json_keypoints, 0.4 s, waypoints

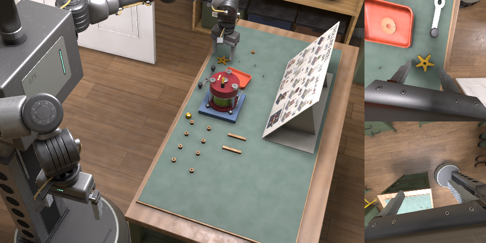R 441 -370 458, 0 0 -100, -99 -10 0, 110. L 469 706 57, 0 0 -100, -98 19 0, 70. Base. Camera 868 -813 1418, -23 61 -76, 93 37 2
{"right": {"points": [440.4, -370.1, 578.3, 505.2, -363.7, 458.4, 375.9, -377.2, 458.3]}, "left": {"points": [469.5, 706.2, 177.3, 425.1, 714.4, 57.5, 513.1, 697.6, 57.2]}, "base": [0.0, 0.0, 0.000]}

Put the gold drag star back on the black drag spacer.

{"right": {"points": [440.3, -370.6, 578.2, 505.1, -364.1, 458.2, 375.8, -377.6, 458.1]}, "left": {"points": [468.6, 703.4, 175.8, 425.0, 693.2, 55.8, 512.2, 713.6, 55.8]}}
